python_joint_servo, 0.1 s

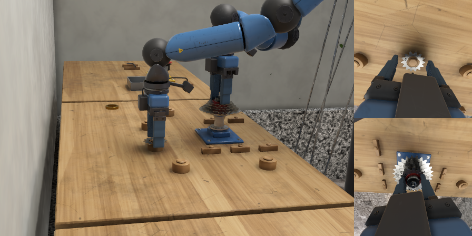R joints -34 9 99 0 -108 19, 416 14 118, 0 0 -100, 26 -97 0, 41. L joints -13 37 40 0 -77 13, 615 93 34, 0 0 -100, 0 -100 0, 78. Torso joints 828. Base. Camera 836 1271 430, -22 -94 -27, -97 22 3
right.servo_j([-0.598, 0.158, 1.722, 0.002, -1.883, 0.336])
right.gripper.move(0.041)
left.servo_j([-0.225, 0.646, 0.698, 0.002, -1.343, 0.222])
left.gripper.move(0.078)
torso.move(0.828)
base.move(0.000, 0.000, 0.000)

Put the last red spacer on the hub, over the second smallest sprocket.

right.servo_j([-0.597, 0.159, 1.720, 0.002, -1.881, 0.336])
right.gripper.move(0.056)
left.servo_j([-0.225, 0.646, 0.696, 0.002, -1.342, 0.221])
left.gripper.move(0.048)
